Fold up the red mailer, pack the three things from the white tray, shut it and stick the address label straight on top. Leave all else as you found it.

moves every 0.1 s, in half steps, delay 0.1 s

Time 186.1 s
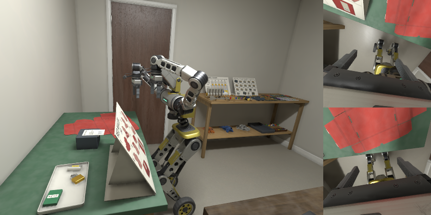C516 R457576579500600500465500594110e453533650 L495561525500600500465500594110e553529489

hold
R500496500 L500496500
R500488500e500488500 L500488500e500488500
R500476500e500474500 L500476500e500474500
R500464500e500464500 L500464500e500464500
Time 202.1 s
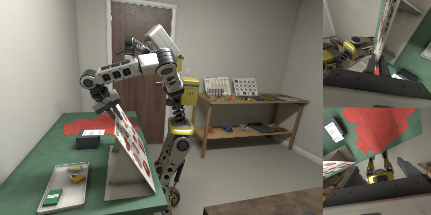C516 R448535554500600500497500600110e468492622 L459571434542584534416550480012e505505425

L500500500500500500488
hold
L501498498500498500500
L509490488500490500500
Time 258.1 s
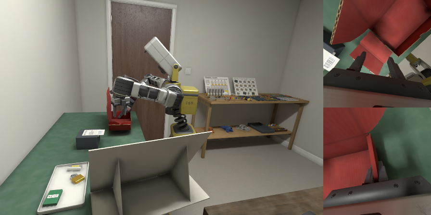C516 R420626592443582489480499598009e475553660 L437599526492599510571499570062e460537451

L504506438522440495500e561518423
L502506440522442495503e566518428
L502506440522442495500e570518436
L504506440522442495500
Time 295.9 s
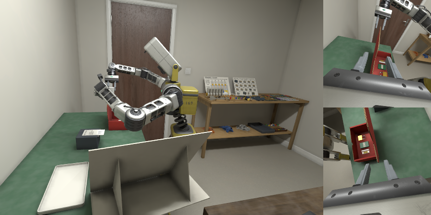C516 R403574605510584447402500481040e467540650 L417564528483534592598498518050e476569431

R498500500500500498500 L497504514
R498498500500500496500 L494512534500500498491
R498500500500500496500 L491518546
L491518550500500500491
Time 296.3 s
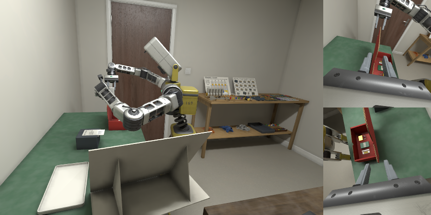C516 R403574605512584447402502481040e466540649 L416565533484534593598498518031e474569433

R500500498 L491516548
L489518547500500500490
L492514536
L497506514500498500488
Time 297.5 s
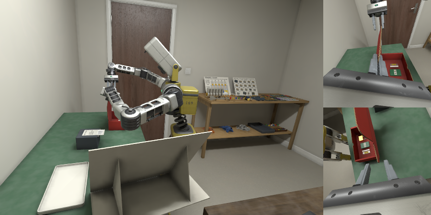C516 R403574605512584447402502482040e465540649 L417570545469531590590541517002e470570437

L510516501488500561500
L510518501488500561500
L508518500488502561500
L506520500488502561500
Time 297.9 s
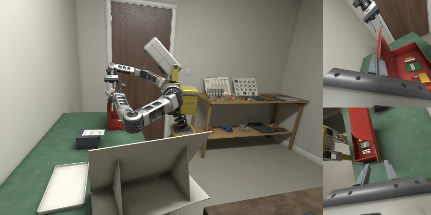C516 R403574605512584447402502482040e465540649 L419572545456521587561579512002e474573434

L504522502488500561500
L504522502488500559500
L502522500488500559500
L500522500488502559500
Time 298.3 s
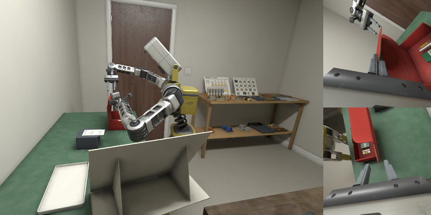C516 R403574605512584447402502481040e465540649 L421575545449506586517598504002e479583434

L496522500488502559500
L496522500488500559500
L498516500492500530500
L498504500501500482510
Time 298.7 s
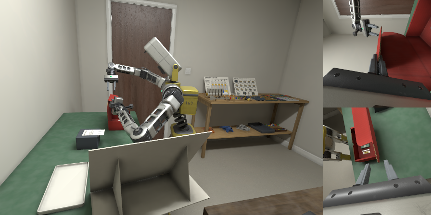C516 R402574605512584447402502482040e465540649 L421578545450490586473596496002e483592436

L498496500509500452507
L498494498509500446516
L498490496509500446500
L500488494509500446516
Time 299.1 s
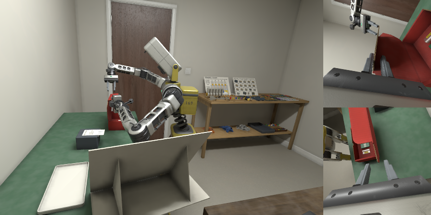C516 R402574605512584447402502482040e465540649 L421577545449502586506600501020e481587434

L509486477507500450500
L521480451507500454500e527426456
L528478436507498456504
L516478435499494452500
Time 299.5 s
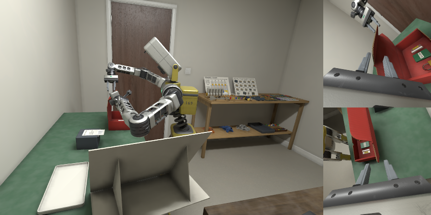C516 R402574605512584447402502482040e465540649 L424573537452515586542590507041e482574428

L501480442491488445500
L493486449483486443500
L489490455479484443500
L488494463479484443500
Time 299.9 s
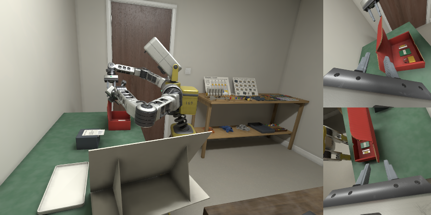C516 R402574605512584447402502482040e465540649 L424569525455542579574567507041e488560422

L488502471479484443500
L485510481479484443500e452464531
L485516487479482443500
L487520491477482443500
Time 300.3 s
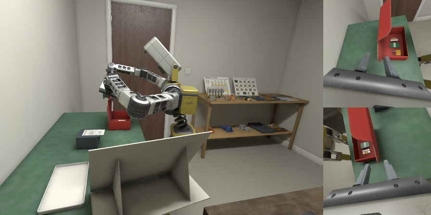C516 R402574605512584447402502482040e465540649 L421570519471570566595530510041e480553427

L486522495479484443500
L490516499486490461500
L496506500493496486500
hold
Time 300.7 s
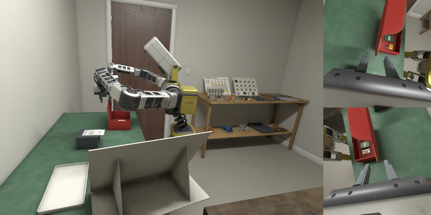C516 R402574605512584447402502482040e466539649 L418574518492584554598497518041e469548436

L500500498500500500500
hold
R500500500500500500494 L500502500500500500493
R502512492 L500512508
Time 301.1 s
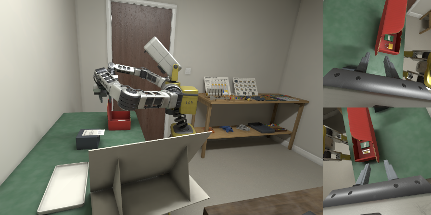C516 R402574605512584447402502482039e465539649 L418574518493584554598497518041e469548437

R505528482500500500495 L499528518500500502495
R505538478500500502500 L497538522
R505538476500500502494 L497538524500500502494
R505536476500500502500 L499536524500500504500
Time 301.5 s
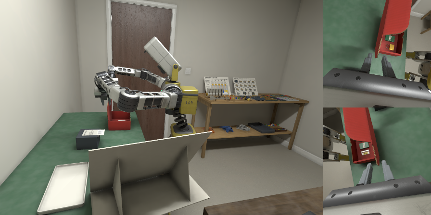C516 R403580601511584447402501481022e466542650 L418580522492584554598498518022e468550438

R505536476500500502490 L499536522500500504490e491506510
R505526482 L499526516
R502510492500500500488 L500510506500500500488
hold
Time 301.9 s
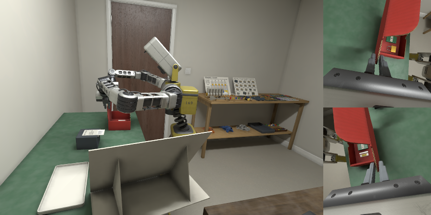C516 R405586596511584447402501481002e466545651 L418586526490584554598500518002e466552439

L500500500500498500500
R506500500500518500500 L506500502500482500500
R514500501500542500500e548492541 L514500505500458500500
R520500499500554500500e555492545 L518500507500444500500
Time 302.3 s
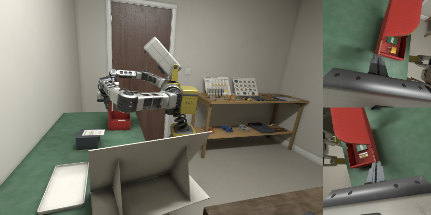C516 R405586596505584446400500492002e468545653 L419586526485584552596500528002e467551439

R520498497500558500500e556496541 L517502509500442500500
R518500495500558498500e548498533 L513502511500442500500
R518500493500558498500e544494527 L513502513500442498500
R519500491500558498500e535490518 L511502515498442498500
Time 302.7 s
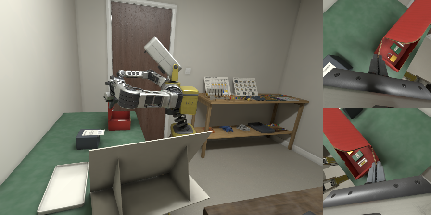C516 R410586596480584449407499535002e480544662 L423586528463583541575500567002e468546438

R517500489500558498500 L511502517498440498500
R515500487500558498500 L509502517498440498500
R515500487500556498500 L507502516498442498500
R513500485500556498500 L505502518500442498500
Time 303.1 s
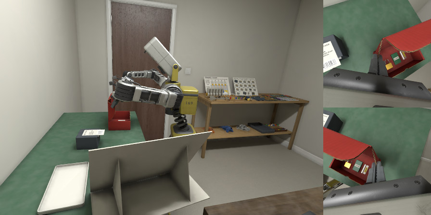C516 R413586593460584463432500573002e486542665 L425586532449583521538500593002e462541447

R511500483500558498500 L503502518500442498500
R507500482500558500500e471466474 L501502518500442498500e471476580
R505500482500556500500e464462466 L499502518500444498500
R502500492498524500500e483482481 L500502508500476498500
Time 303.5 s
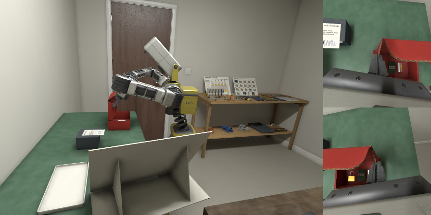C516 R416586590448584484469499595002e482536661 L426586536445584497494500600002e455536464

R498500506498480498510 L500502492500520498510
R493500514500456500505 L499502484500546498505
R493500516500450500506 L499502482500552500517
R491500513500448500500 L497502482500552500500
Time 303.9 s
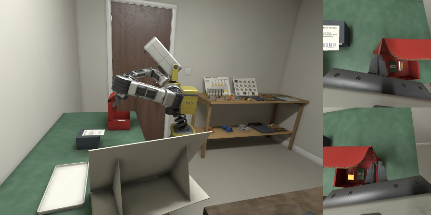C516 R415586591451584476455500589004e483537662 L425586535446584505510500600002e456536462

R491500513500448500522 L495502484500550498528
R493492518500450500500 L499492482500550498500
R495480524500450500516 L503478476500550500516e542506438
R494466530502444500500 L506466470498556500500
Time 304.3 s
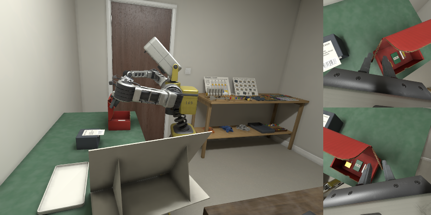C516 R413585595465584459425500566044e487542665 L425585530453584526547499588044e462541447

R492456534504436500508 L504456466496562500508
R489462523506434502500e469486480 L500462472494564500500
R489476511510434505507e458482471 L493476484490566499507
R488486501512434505500e450482463 L490486495488566501500
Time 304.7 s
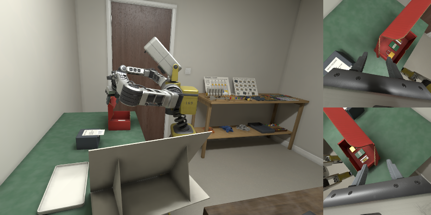C516 R411577601486585450403498524062e483541663 L426577524469586541582502558061e471542436

R488492497514436505506 L488490501486564501506
R488494495514436507500 L488492501486564501500
R488494493514436507506 L488494501486566501506
R488496491514436507500 L486496503484564501500
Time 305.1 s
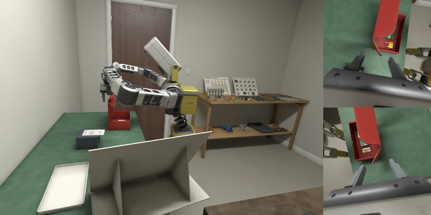C516 R409575600507590456404494474074e472538654 L423575524490590543599506511073e467543440

R488496491514436507506e457482445 L486496503484564501506
R490496491514436505500 L488496505486564501500e469488552
R490494491514436507506 L488496503486564501506e471484556
R488496491514436507500 L486496503484564501500
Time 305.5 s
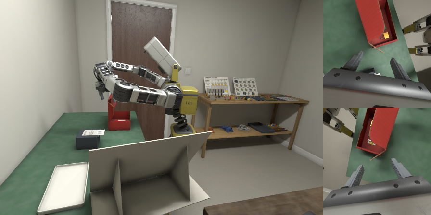C516 R406573598521594473428496431086e462534642 L420574525509594533592504462085e459542451

R488496491514438507500 L486496505484564501500
R492498494510456505500 L490496503490544501500
R498500498504482502500 L498498502496518502500
R500500500
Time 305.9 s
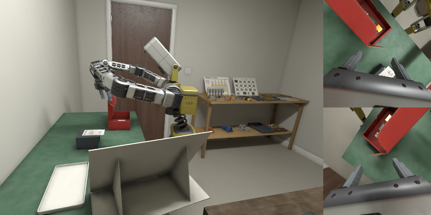C516 R404573597524596489460500409085e456533632 L418573525519596518571499430085e454540464

L500500500
hold
R500516494 L498516504
R505536488500498500500 L499538512500502500500
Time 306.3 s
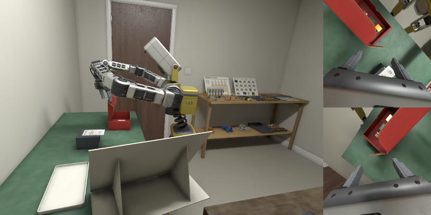C516 R404573597524597489460500409085e456533632 L418573526518597518571500429085e454540464

R505548486 L499550516
R505550484500498500497e500514508 L497550516502502502497e496520502
R507536482 L499536518502504502500e496510506
R507514480500498500500 L501516518
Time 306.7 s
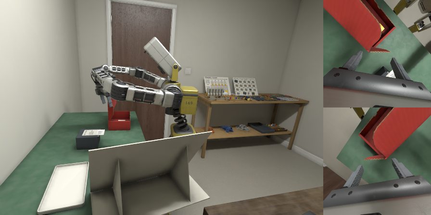C516 R406583593524597490461500408082e455537633 L417583529518597518569500428082e452545465

R507504480 L501504520500502500500
R509502481500498500481 L499500522500500500481
R509502481500510500500 L501500522500490500500
R507500480498524500483 L501500522500476500483
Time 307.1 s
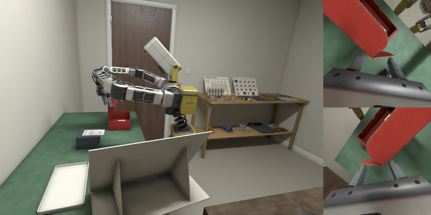C516 R407584589524597490461500408064e455537633 L417584534518597518569500428063e451545468

R507500480498540502500 L501500522500460500500
R509500481500550500500e513492519 L501500522502450500500
R517502487500536500500 L511502517500464502500
R528506498500510502500 L525506510498488502500
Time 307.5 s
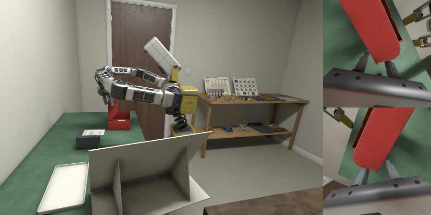C516 R409585585519597484436500424047e457536636 L418585538512597523587500451047e451545467

R536510504 L536510508498500502500
R538514506500500504500 L538514508500502502500
R536518506502502504500 L536518508500500504500
R534520506500504504500 L534520508500498504500e505498488
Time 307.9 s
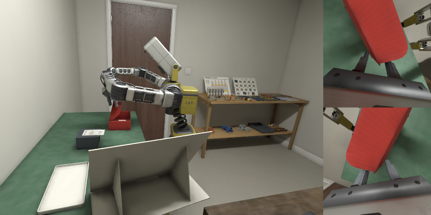C516 R417587586516597484434498425047e461537642 L425587540510597521588501453046e452545465

R532522504500504504500 L532524506500496504500
R530524504498504504503e522506527 L530526506500494506503
R528528504498506506500e523502525 L528528506500494506500
R526530506498508508500 L528532506500494506504
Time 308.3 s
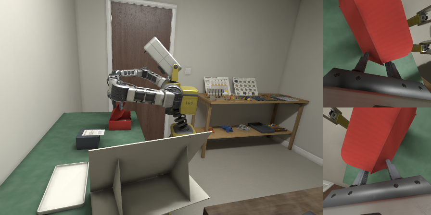C516 R424592587512598483432495427050e466538649 L432592541504598521590505456047e453545462

R522532503496508508500 L524534505500494508500
R520534503494508508500 L522536503501494510506
R518538503491506512500 L518538503503494514500
R516540503489502513503 L514540503505496518500
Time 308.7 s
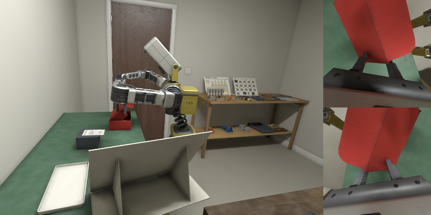C516 R429599588503598478429487431050e471541655 L437599542495597522591513461054e454547459

R512540503483498517500 L510540503509500521497
R508538502479496519500 L508538500511504525500
R498504502496498502500 L498506498502502502500
R482458501521502477507 L480460493488498471506
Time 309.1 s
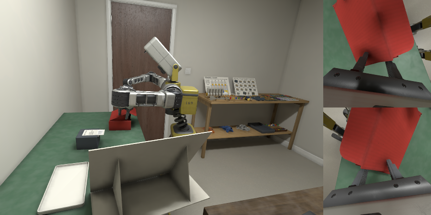C516 R431607589492594466432470433054e480548663 L440607542480594528587530461051e456551455

R466424506526506465500e433446440 L461426480490494463500
R461410518516510465515e451450447 L450416467502488474508
R475412523504522466500e474466466 L434434470515474489500
R493424518496536466515e491480483 L419468487522458497500
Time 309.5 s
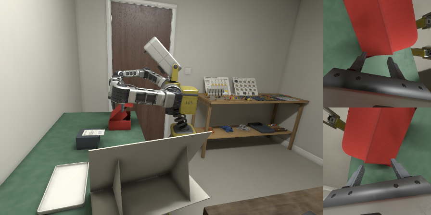C516 R424590591514597479424497435076e470539653 L431592537499597526594510468060e456546456

R508442498492544463500e497484490 L407500514526452502500
R520456475492548463515 L400520536526452504500
R527468454494548466500 L407538553520458503500e477526543
R530474436494546466500 L420552563516466503500e475524557
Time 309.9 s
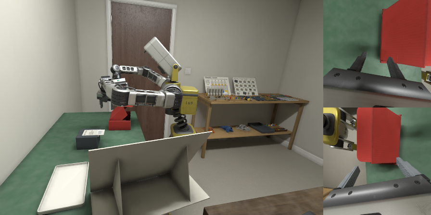C516 R427578589530589466408518464106e468536650 L410592541486590541599513505060e455549456

R529494418496532474500 L441562575510480505500
R524516403497516486500 L461572580504492504500
R514518427e477496475 L480554559502498502500
R506510470 L495522524
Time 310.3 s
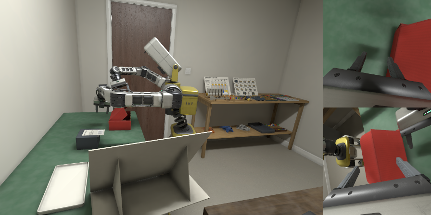C516 R433578571537583457407532482106e465535646 L398607557480588544597513518060e450556471

R502502494500502500500 L502502504
L502500502
R498500502
hold
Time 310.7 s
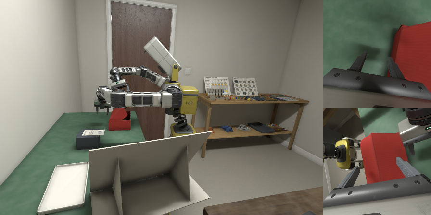C516 R433579569536583457407533484106e463535644 L398608559479587544597514518060e449557474

hold
R508520494500500498500 L506514502
R517542491500500496503 L512530503
R519552489500500496500 L514536503
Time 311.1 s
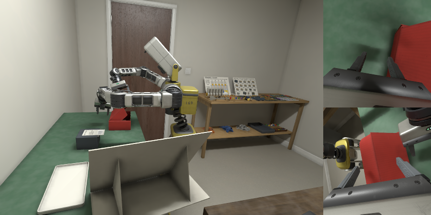C516 R434582568537582457407533483107e463535644 L399610559479587544597514518060e449558474

R519550489 L512532503
R522548495499500510500e511508517 L508518502
R524544499499500524497
R516532501499500524500 L502500500
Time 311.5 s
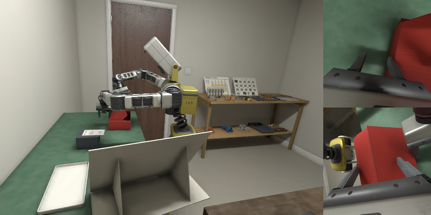C516 R439593566534584457406529483109e463539646 L401615559479587544597514518060e449561473

R502520500497500518496
R496516500497500512500
R496516500499500512497
R496516500499500512500
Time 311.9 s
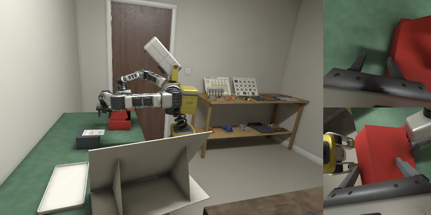C516 R440597566522587455403516483101e467540651 L401615559479587544597514518060e449561473

R494514500499500510496
R490514499499500510500
R488514497499500510495
R488512497499500512500
